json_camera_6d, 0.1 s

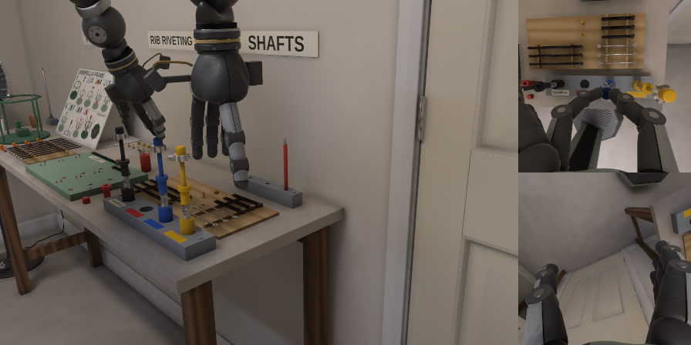R -47 -17 661, 4 95 32, -33 -29 90, 126, tips 0 -75 145, 23 74 147, 0 74 147, -23 74 147. L -219 -90 1012, 28 76 59, 62 33 -72, 7, tips 0 15 145, 23 -102 129, 0 -10 147, -23 -101 131. Base. Camera 465, -4 -95 -32
{"right": {"position": [-0.047, -0.017, 0.661], "rotation": [-0.943, 0.137, -0.304, -0.331, -0.288, 0.899], "gripper": 0.126, "thumb": [0.000, -0.075, 0.145], "index": [0.023, 0.074, 0.147], "middle": [0.000, 0.074, 0.147], "ring": [-0.023, 0.074, 0.147]}, "left": {"position": [-0.219, -0.090, 1.012], "rotation": [0.736, -0.561, 0.379, 0.618, 0.327, -0.715], "gripper": 0.007, "thumb": [0.000, 0.015, 0.145], "index": [0.023, -0.102, 0.129], "middle": [0.000, -0.010, 0.147], "ring": [-0.023, -0.101, 0.131]}, "base": [0.000, 0.000, 0.000]}

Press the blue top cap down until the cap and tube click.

{"right": {"position": [-0.047, -0.017, 0.662], "rotation": [-0.943, 0.137, -0.304, -0.331, -0.288, 0.898], "gripper": 0.126, "thumb": [0.000, -0.075, 0.145], "index": [0.023, 0.074, 0.147], "middle": [0.000, 0.074, 0.147], "ring": [-0.023, 0.074, 0.147]}, "left": {"position": [-0.219, -0.088, 1.013], "rotation": [0.737, -0.560, 0.379, 0.617, 0.328, -0.716], "gripper": 0.000, "thumb": [0.000, 0.009, 0.145], "index": [0.023, -0.102, 0.129], "middle": [0.000, -0.005, 0.147], "ring": [-0.023, -0.103, 0.129]}, "base": [0.000, 0.000, 0.000]}
